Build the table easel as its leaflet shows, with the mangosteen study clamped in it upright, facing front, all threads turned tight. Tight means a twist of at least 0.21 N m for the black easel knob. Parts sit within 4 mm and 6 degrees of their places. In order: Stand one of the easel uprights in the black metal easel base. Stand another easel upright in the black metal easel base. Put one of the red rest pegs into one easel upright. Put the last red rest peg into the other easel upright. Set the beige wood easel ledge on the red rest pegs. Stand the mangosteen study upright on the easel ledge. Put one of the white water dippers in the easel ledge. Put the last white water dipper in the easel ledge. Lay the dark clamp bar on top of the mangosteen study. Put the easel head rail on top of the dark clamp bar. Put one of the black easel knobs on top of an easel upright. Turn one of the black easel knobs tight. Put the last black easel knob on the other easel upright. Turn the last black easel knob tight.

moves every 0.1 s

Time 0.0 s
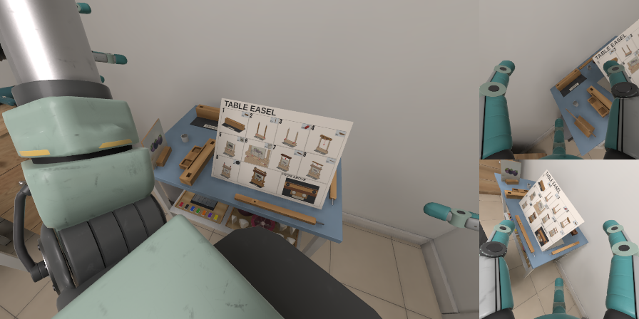C546 R582552287463544582591501541142t500418647i571541647m429541647e633577200 L420530364556530577580504441142t500582647i571459647m429459647e448478320 E542546

R500499499 L500499499
R500497499 L500497499
R500494499e500495500 L500494499e502495501
R499488499e500490500 L499488499e501489501
R499482499e500483500 L499481498e501483502
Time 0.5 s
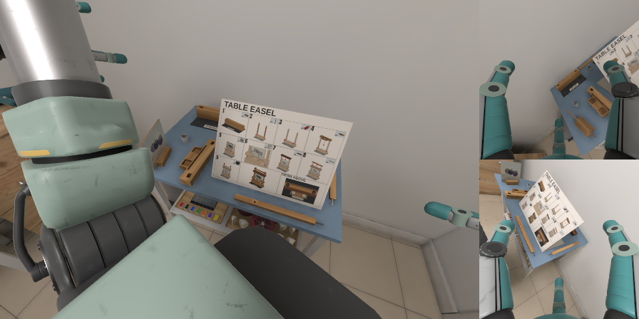C546 R582552287463544582591501541142t500418647i571541647m429541647e633577200 L420530364556530577580504441142t500582647i571459647m429459647e448478320 E542546

R499476498e500478500 L499476498e501478501
R500471498e500473502 L499471498e503474499
R500468498e501471502 L500468499e503472498
R500469499e501471502 L500468499e503472499
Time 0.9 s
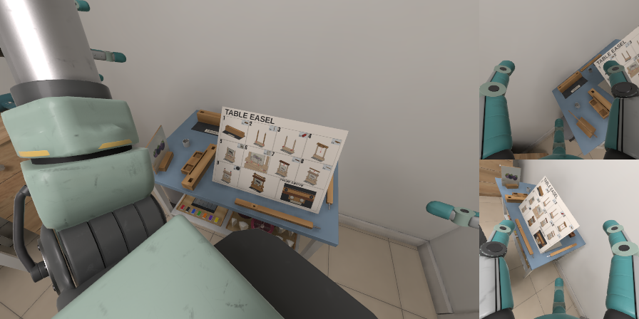C546 R582551287463544582591501541142t500418647i571541647m429541647e633576200 L420529364556530577580504441142t500582647i571459647m429459647e448477319 E542546

R500471499e500473501 L500471499e502473500
R499472499e500474501 L500472499e501474501
R499472499e500474501 L499473499e501474501
R499473499e500475500 L499473499e501475502
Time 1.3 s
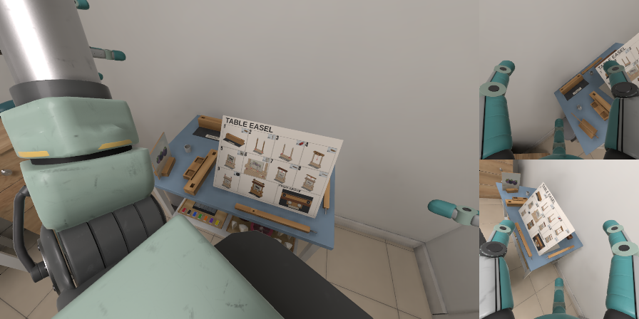C546 R582550287463544582591501541142t500418647i571541647m429541647e633576201 L420528364556530577580504441142t500582647i571459647m429459647e448477319 E542546

R500473499e500475500 L499473498e501474501
R500473499e500474500 L500472498e502474501
R500473499e500475500 L500473498e502474501
R500472498e500474500 L500472499e502474501
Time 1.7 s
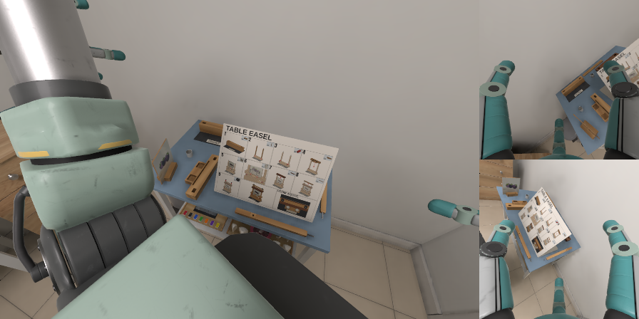C546 R582550287463544582591501541142t500418647i571541647m429541647e633576201 L420528364556530577580504441142t500582647i571459647m429459647e449477319 E542546

R500474498e500475500 L499473499e501475502
R499473498e500475500 L499473499e501475501
R499475499e499476500 L499475499e501475502
R499473499e500475500 L500473498e501474502
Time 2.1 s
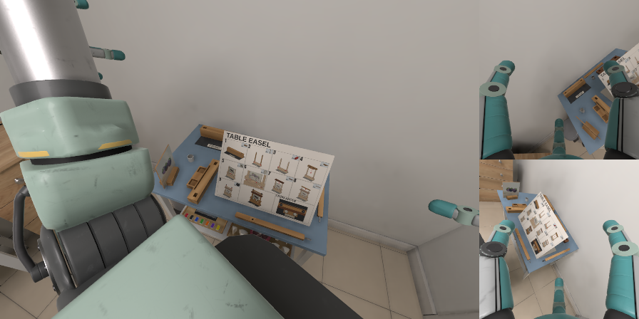C546 R582550287463544582591501541142t500418647i571541647m429541647e633576200 L420528364556530577580504441142t500582647i571459647m429459647e448477319 E542546

R499473499e499474500 L500472498e501473502
R500471499e500473500 L500471498e502472502
R500471499e500473500 L500471499e502472501
R500471498e500473500 L499472499e501473501
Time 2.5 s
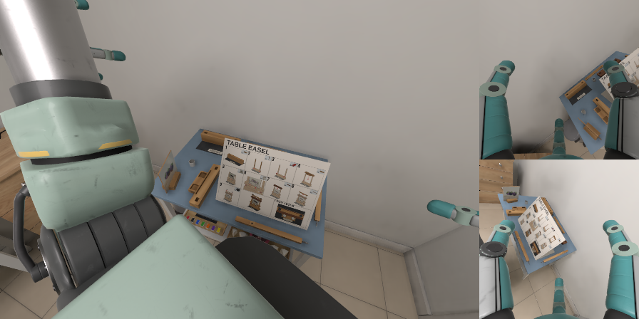C546 R582551287463544582591501541142t500418647i571541647m429541647e633576200 L420529364556530577580504441142t500582647i571459647m429459647e448477319 E542546

R499474498e499476499 L499474499e501475502
R499479498e498480497 L499479498e500478505
R499486499e498486497 L500485498e500484505
hold
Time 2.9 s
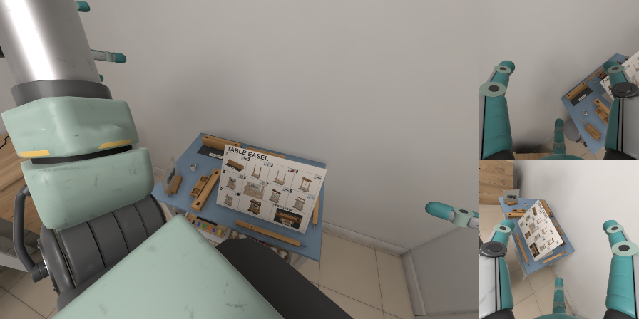C546 R582552287463544582591501541142t500418647i571541647m429541647e633577200 L420530364556530577580504441142t500582647i571459647m429459647e448478320 E542546

R500497499 L500497499
hold
hold
hold
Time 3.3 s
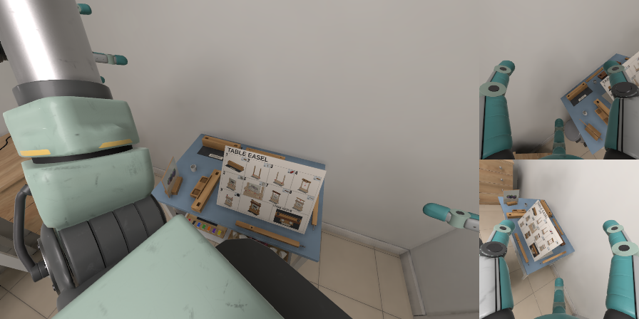C546 R582553287463544582591501541142t500418647i571541647m429541647e633577199 L420530364556530577580504441142t500582647i571459647m429459647e448478320 E542546

hold
B501500500
B508502497
B520504493
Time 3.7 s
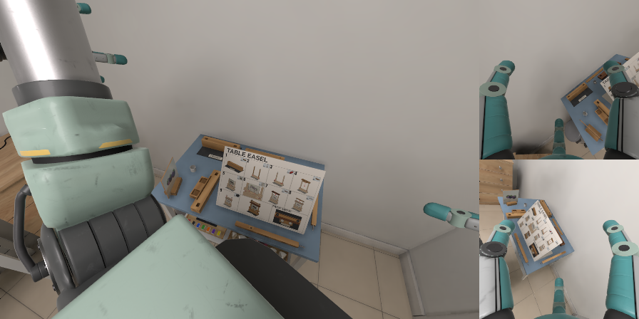C546 R583552287463544582591501541142t500418647i571541647m429541647e633577201 L421530364556530577580504441142t500582647i571459647m429459647e448478321 E542546

B532507488
B539508486
B541509486
B536507488
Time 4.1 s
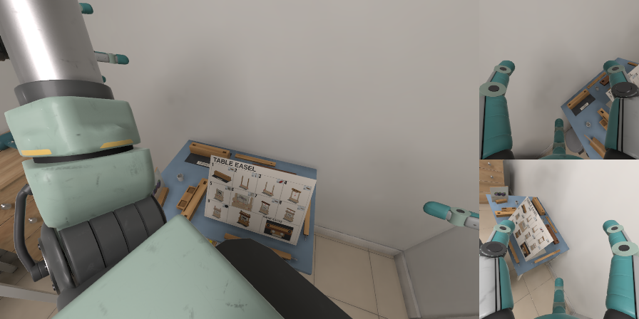C546 R583553287463544582591502541142t500418647i571541647m429541647e631577197 L421530364556531577580504441142t500582647i571459647m429459647e447478317 E542546

B525505491
hold
hold
hold
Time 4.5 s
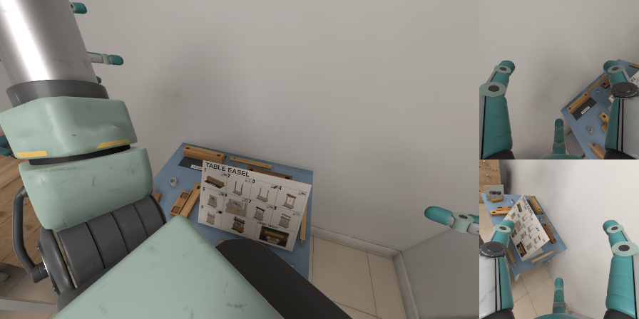C546 R581552285463544582591501541142t500418647i571541647m429541647e632577198 L419530362556530577580504441142t500582647i571459647m429459647e446477318 E541546

hold
hold
hold
hold
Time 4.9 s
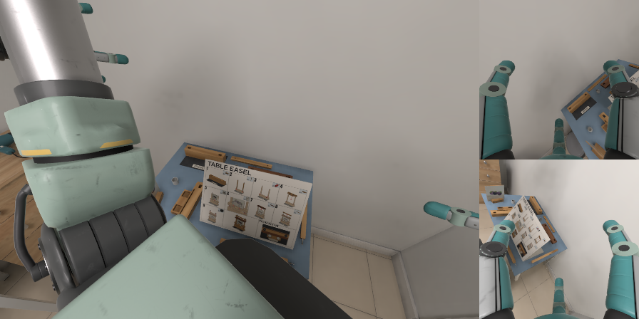C546 R583553287463544582591501541142t500418647i571541647m429541647e633577200 L421530365556530577580504441142t500582647i571459647m429459647e448478320 E542546

hold
hold
hold
hold
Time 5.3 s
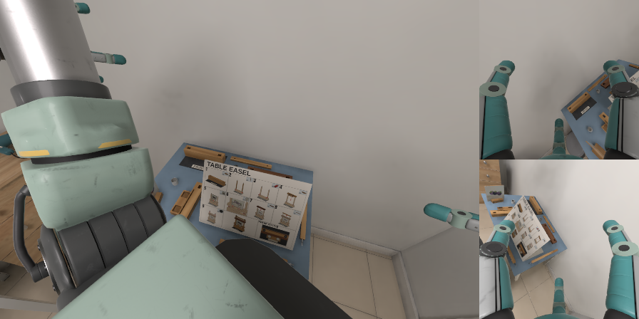C546 R582552286463544582591501541142t500418647i571541647m429541647e633577200 L420530364556530577580504441142t500582647i571459647m429459647e448478320 E542546

hold
L501499501
hold
R500499499
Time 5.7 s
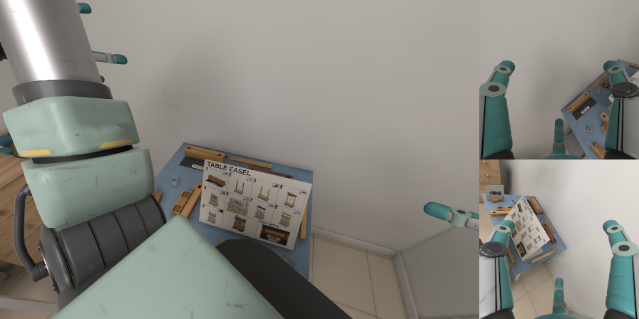C546 R582552287463544582591501541142t500418647i571541647m429541647e633577199 L420530364556530577580504441142t500582647i571459647m429459647e448478320 E542546

hold
hold
hold
hold
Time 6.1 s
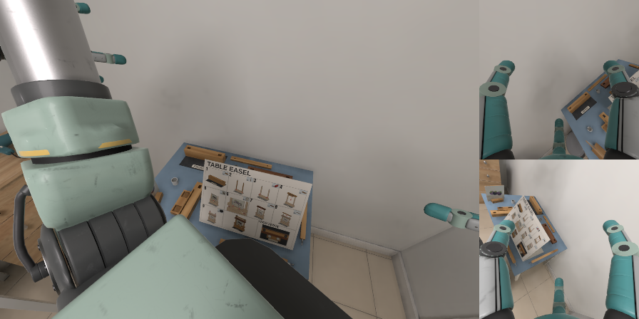C546 R582552287463544582591501541142t500418647i571541647m429541647e633577200 L420530364556530577580504441142t500582647i571459647m429459647e448478320 E542546

hold
hold
hold
R499500499
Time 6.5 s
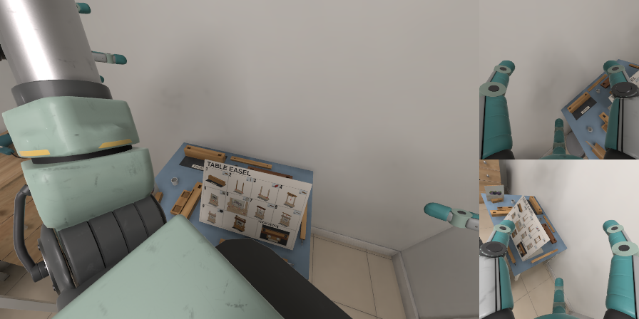C546 R582552287463544582591501541142t500418647i571541647m429541647e633577199 L420530364556530577580504441142t500582647i571459647m429459647e448478320 E542546

R498502502499499502500
R496508508497498505500
R494516517494497510500e497510512
R491526525491496514500e495514516 L500499499
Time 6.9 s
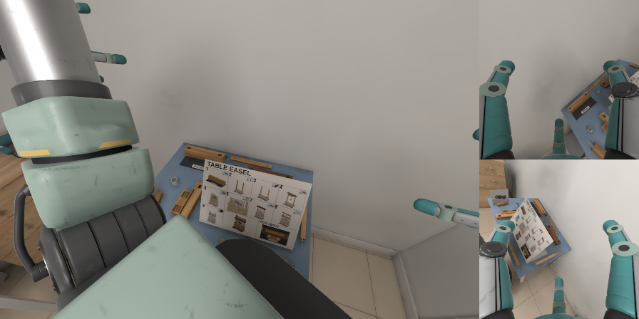C546 R581556290458545579590509543142t500418647i571541647m429541647e632579202 L420530364556530577580504441142t500582647i571459647m429459647e448478320 E542546

R487535532488496517500e493519521
R482546538486496520500e490523525
R476557542483496522500e487527529
R470569543481496523500e483530530
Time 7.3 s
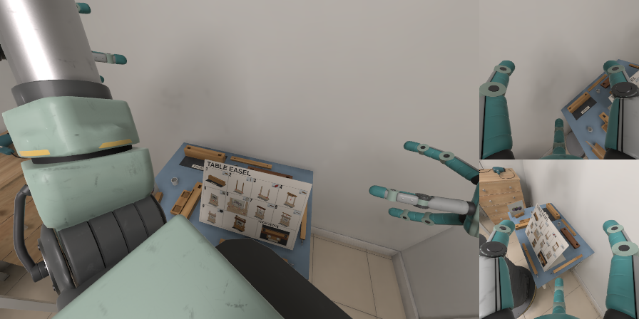C546 R574573303443546568582538543142t500418647i571541647m429541647e629586209 L420530364556530577580504441142t500582647i571459647m429459647e448478320 E542546

R463580543478497524500e479533532
R456591539476497523500e476534532
R448600534475498521500e472536532
R442607525474499518500e469536531
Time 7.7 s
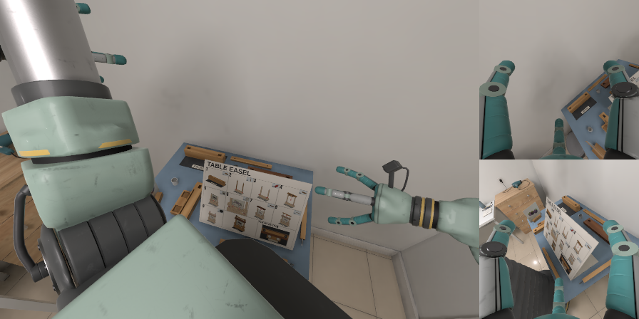C546 R558604316428546552566569530142t500418647i571541647m429541647e621597220 L420530364556530577580504441142t500582647i571459647m429459647e448478320 E542546

R438609516473500515500e467535529
R436609505474501512500e466532527
R436606495475501509500e465530524
R439600487477501506500e466527521
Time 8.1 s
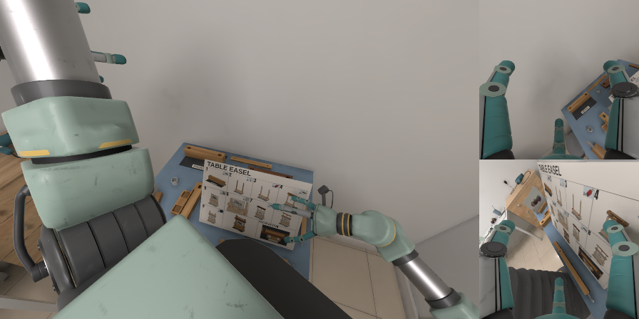C546 R536642318421549538555583506142t500418647i571541647m429541647e610609229 L420530364556530577580503441142t500582647i571459647m429459647e448478319 E542546

R443591481480500503500e467524518
R450580477483500501500e469520516
R458568477486500499500e473517513
R467554478488500499500e477513510
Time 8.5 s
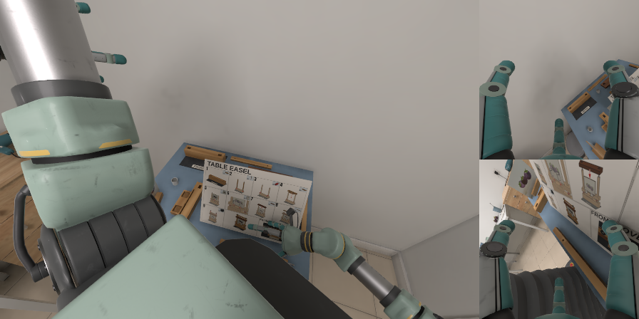C546 R520669311421554527554584489142t500418647i570540647m429541647e599617234 L420530364556530577580504441142t500582647i571459647m429459647e448478319 E542546

R476541482491500498500e482510508
R484526487e488506506
R491514492i502502499
hold
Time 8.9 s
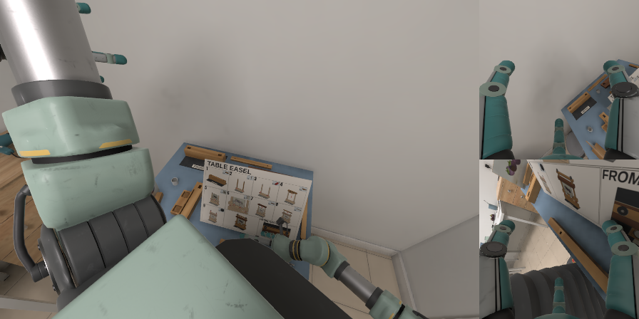C546 R514679306421557524555582484142t500418647i570540647m429541647e595620236 L420530364556530577580504441142t500582647i571459647m429459647e448478320 E542546

hold
Ri503502499
hold
hold
hold
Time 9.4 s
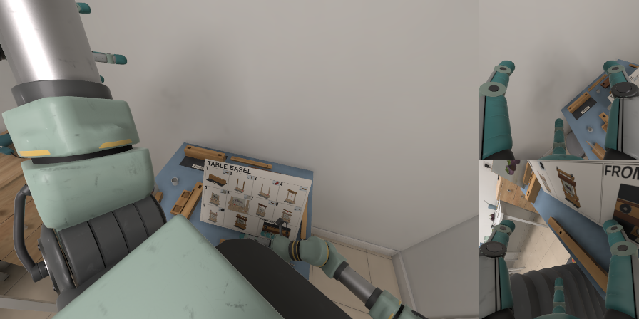C546 R514679306421557524555582484142t500418647i571541647m429541647e594620236 L420530364556530577580504441142t500582647i571459647m429459647e448478320 E542546

Rt500505500i496498499m504498500
Rt500512500i490494500m510494500
Rt500512500m510494500
Rt500510500i490495500m509495500
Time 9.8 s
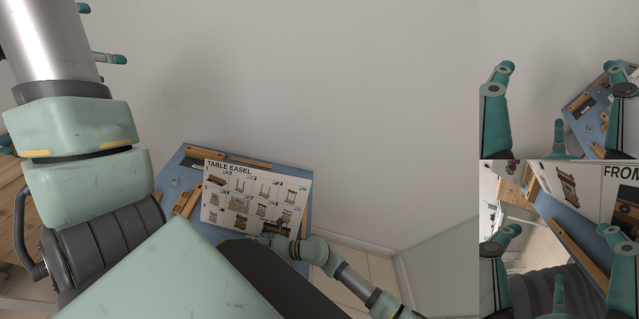C546 R514679306421557524555582484125t500430647i562535647m439535647e594620236 L420530364556530577580504441142t500582647i571459647m429459647e448478319 E542546

Rt500506500i491495500m509495500
Rt500505500i491495500m509495500
Rt500505500i491495500m509495500
Rt500506500i491495500m509495500
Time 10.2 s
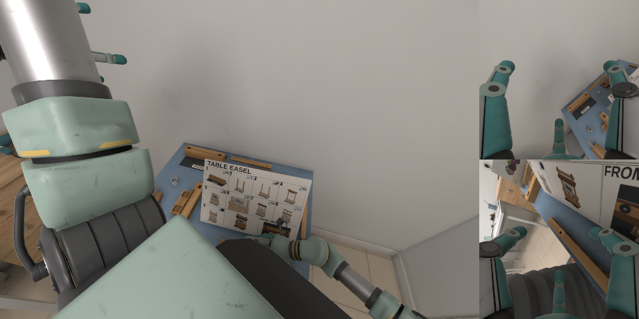C546 R514679306421557524555582484105t500437647i551530647m449529647e594620236 L420530364556530577580504441142t500582647i571459647m429459647e448478319 E542546

Rt500507500i491495500m509495500
Rt500508500i491494500m509495500
Rt500508500i490494500m510494500
Rt500508500i490494500m510494500
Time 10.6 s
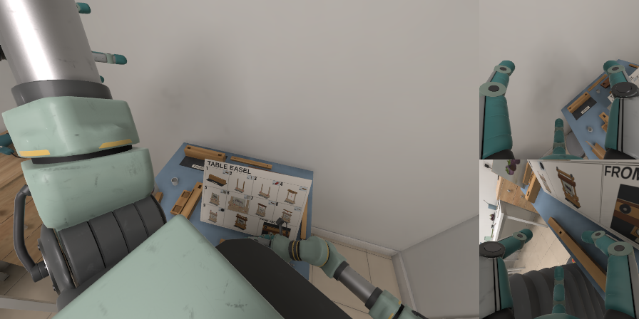C546 R514679306421557524555582484082t500446647i540523647m460523647e594620236 L420530364556530577580504441142t500582647i571459647m429459647e448478319 E542546

Rt500508500i490494500m510494500
Rt500508500i489494500m511494500
Rt500511500i489494500m511494500
Rt500512499i489494499m511493499
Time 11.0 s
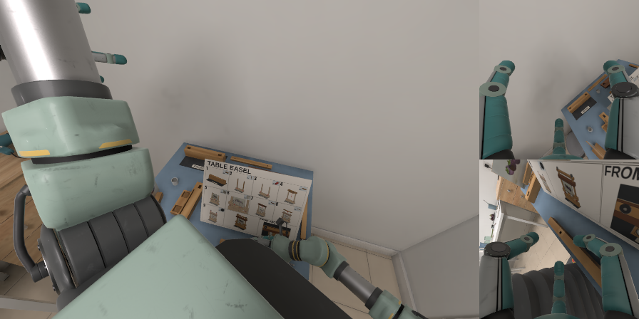C546 R514679306421557524555582484056t500457647i528516647m472516647e594620236 L420530364556530577580504441142t500582647i571459647m429459647e448478319 E542546

Rt500512499i495497499m505497499
Rt500513500i495497500m505497500
Rt500512500i496498500m503498500
Rt500502500i495497499m505497499
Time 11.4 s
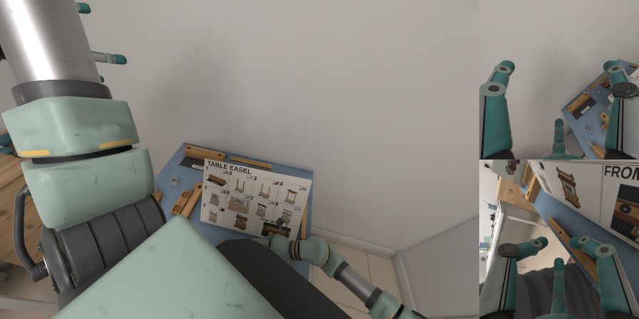C546 R514679306421557524555582484036t500473647i522513647m478513647e594620236 L420530364556530577580504441142t500582647i571459647m429459647e448478319 E542546

Rt500512495i480489491m519489491
Rt500503499i496498499m504498499
Rt500513496i488493494m512493494
Rt500498502i510505504m491506504
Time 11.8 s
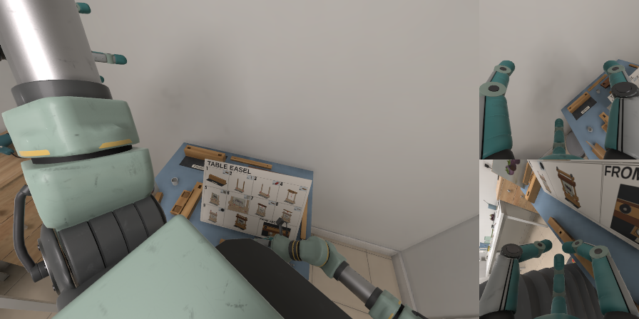C546 R514679306421557524555582484013t500481644i511506642m489506642e594620236 L420530364556530577580504441142t500582647i571459647m429459647e448478319 E542546

Rt500497502
hold
hold
Rm498501501
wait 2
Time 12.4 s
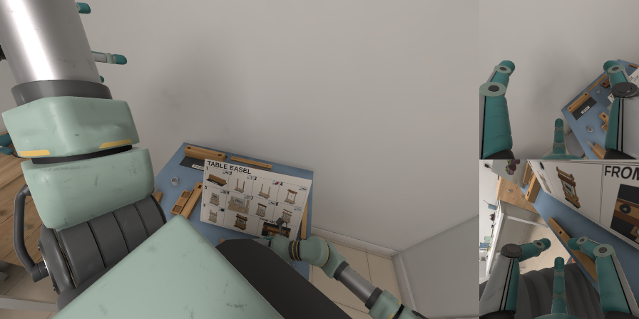C546 R514679306421557524555582484032t500476646i521512646m479512647e594620236 L420530364556530577580504441142t500582647i571459647m429459647e448478319 E542546

hold
hold
R500498498
R500497498
hold
R500498498
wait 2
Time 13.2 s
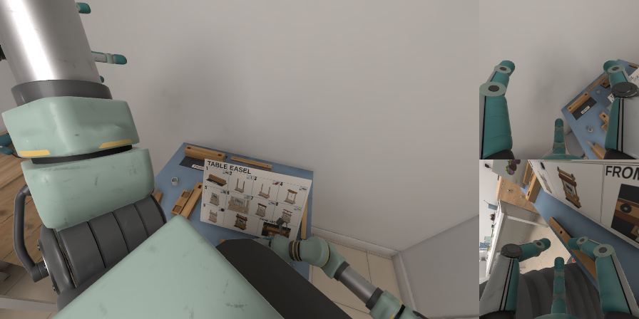C546 R514679306421557524555582484032t500476646i521512646m479512647e595620236 L420530364556530577580504441142t500582647i571459647m429459647e448478319 E542546

R501504498499500500500
R501510498
R502518498
R502523498
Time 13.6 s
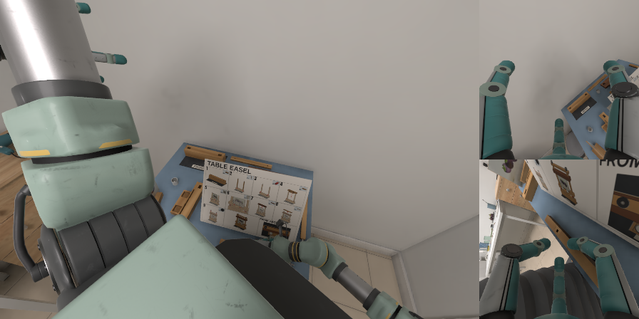C546 R515683306421557523555582483032t500476646i521512646m479512647e593621236 L420530364556530577580504441142t500582647i571459647m429459647e448478319 E542546

R502523498
R501520499
R500514499
R500509499
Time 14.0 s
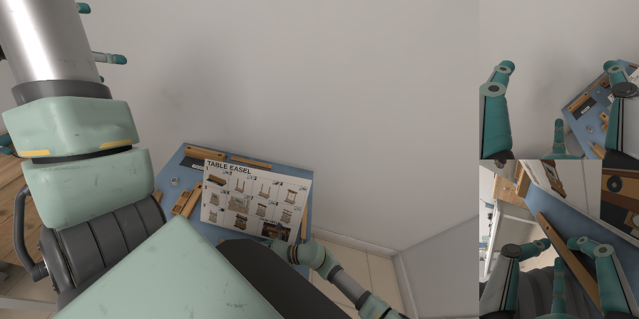C546 R515690306421557523555582483032t500476646i521512646m479512647e589624236 L420530364556530577580504441142t500582647i571459647m429459647e448478319 E542546

R500504499
hold
hold
Rt500503500i497499500m504498500
Rt500504500i496498500m504497500
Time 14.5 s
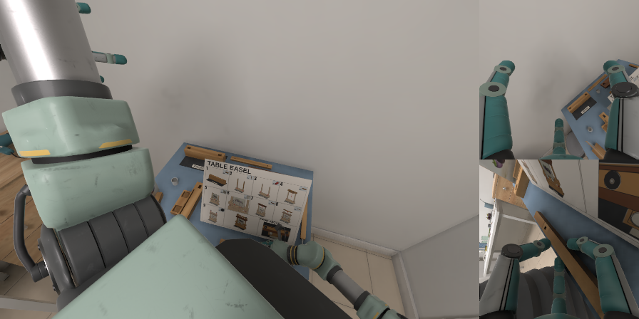C546 R515691306421557523555582483029t500477646i520511646m481512647e588624236 L420530364556530577580504441142t500582647i571459647m429459647e448478319 E542546

Rt500504500m504497500
Rt500504500i496498500m504497500
Rt500501500i499499500m502499499
Rt500503499i495497498m506497497
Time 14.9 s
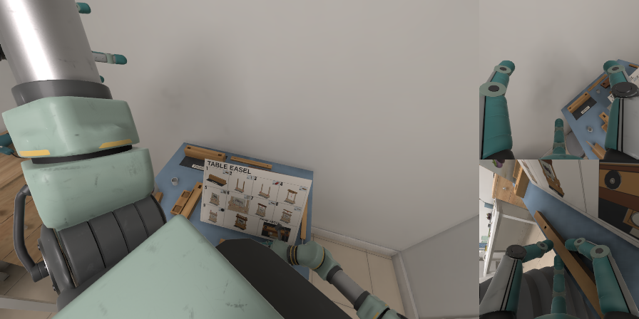C546 R515691306421558523555582483023t500481646i517510647m483509647e588624236 L420530364556530577580504441142t500582647i571459647m429459647e448478319 E542546

Rt500506497i491495495m510494494
Rt500507497i488494494m512493494
Rt500505497
hold
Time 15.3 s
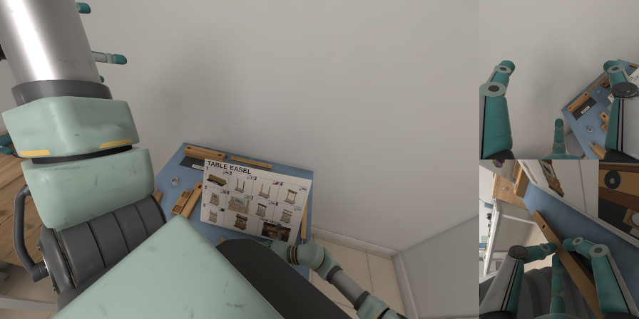C546 R515691306421558523555582483014t500488643i516506645m485504645e588624236 L420530364556530577580504441142t500582647i571459647m429459647e448478319 E542546

Ri490497495m510498495
hold
hold
hold
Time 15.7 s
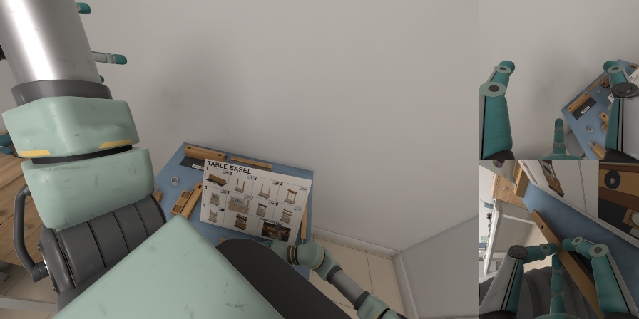C546 R515691306421558523555582483014t500488642i516505645m485504644e588624236 L420530364556530577580504441142t500582647i571459647m429459647e448478319 E542546

hold
hold
hold
hold
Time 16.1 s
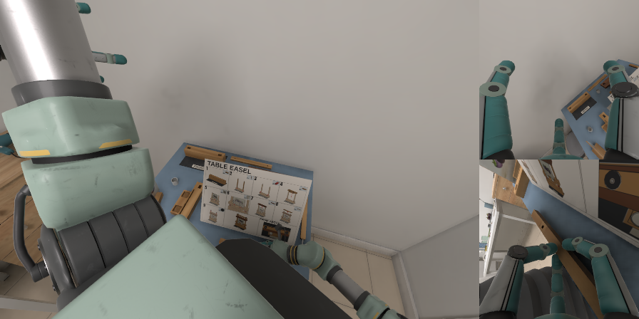C546 R515691306421558523555582483014t500488642i516505645m485504644e588624236 L420530364556530577580504441142t500582647i571459647m429459647e448478319 E542546

hold
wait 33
Rt500497502i493501498m507500498
Rt500499501i491499497m509499497
Ri490499496m510499496
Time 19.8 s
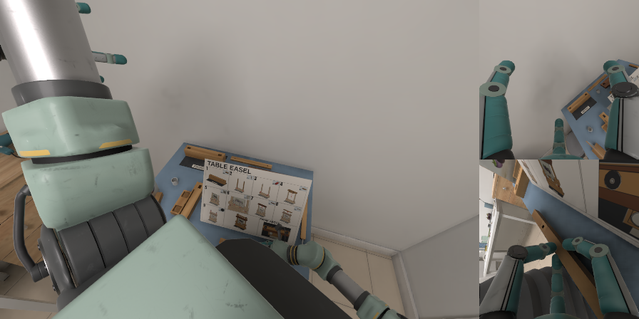C546 R515691306421558523555582483015t500487643i516506645m485504645e588624236 L420530364556530577580504441142t500582647i571459647m429459647e448478319 E542546

Rt500502499
hold
Ri490498496
hold
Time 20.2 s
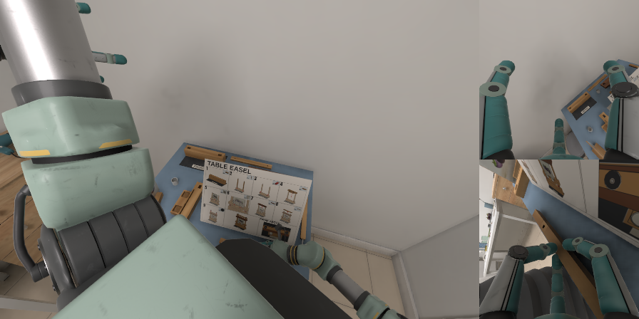C546 R515691306421558523555582483014t500488643i516506645m485504645e588624236 L420530364556530577580504441142t500582647i571459647m429459647e448478319 E542546

hold
hold
hold
hold
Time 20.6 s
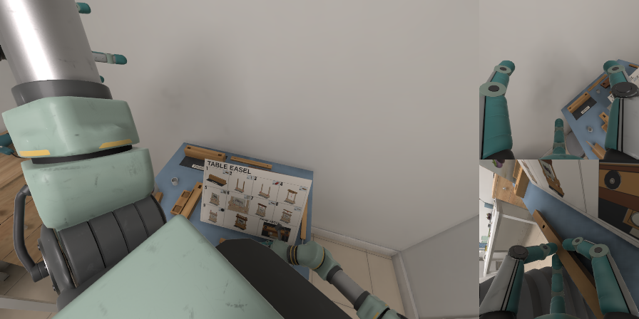C546 R515691306421558523555582483014t500488643i516506645m485504645e588624236 L420530364556530577580504441142t500582647i571459647m429459647e448478319 E542546

hold
hold
hold
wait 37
R500497499
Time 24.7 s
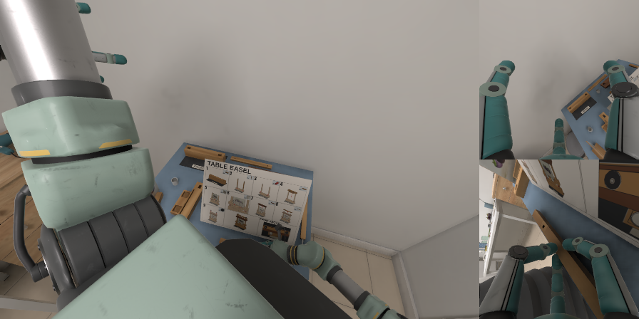C546 R515691306421558523555582483014t500488643i516506645m485504645e588624236 L420530364556530577580504441142t500582647i571459647m429459647e448478319 E542546

R500494499
R501489499
R501484498
R501478498
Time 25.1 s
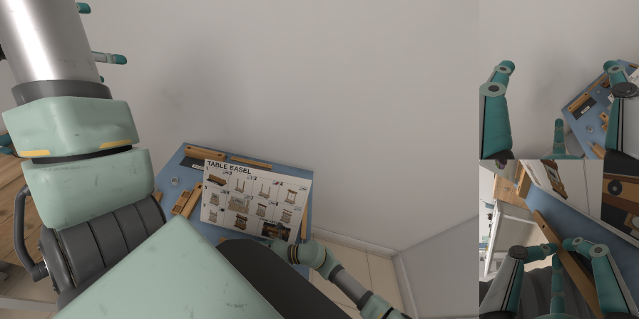C546 R515687306422558523555582483014t500488643i516506645m485504645e590623235 L420530364556530577580504441142t500582647i571459647m429459647e448478319 E542546

R500474499
R500476499
R500481499
R500488498
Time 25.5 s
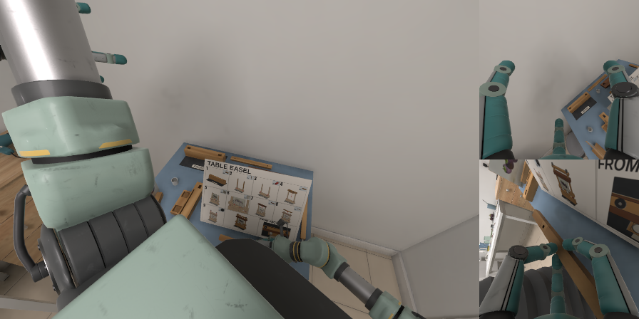C546 R515680306422558523555582483014t500488643i516506645m485504645e594620236 L420530364556530577580504441142t500582647i571459647m429459647e448478319 E542546

hold
R500497499
hold
hold
hold
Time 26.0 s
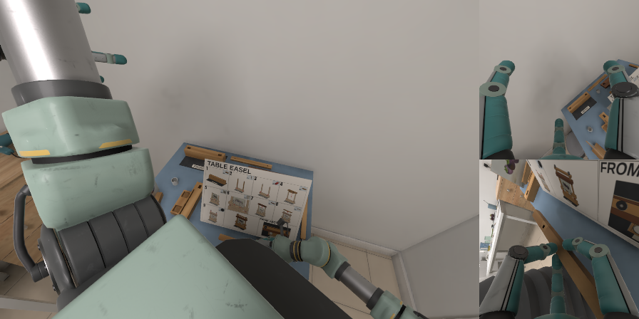C546 R515680306422558523555582483014t500488643i516506645m485504645e595619236 L420530364556530577580504441142t500582647i571459647m429459647e448478319 E542546

hold
hold
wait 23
R505495498501500498500
R511490497502499496500
